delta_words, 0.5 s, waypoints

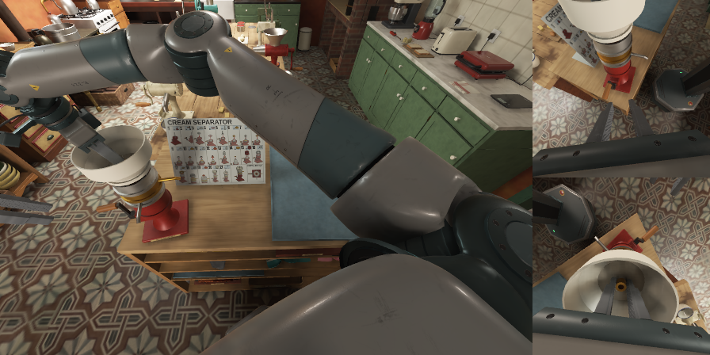R -405 415 391, 13 98 17, -79 -1 62, 24. L -577 470 262, 40 86 30, 60 0 -80, 36. Base. Head -32 50. Camera 1601, 0 77 63, 100 0 0

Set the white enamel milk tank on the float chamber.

R down 16 near 2 tipaway 0 close 24 L right 0 B500500500 E500500
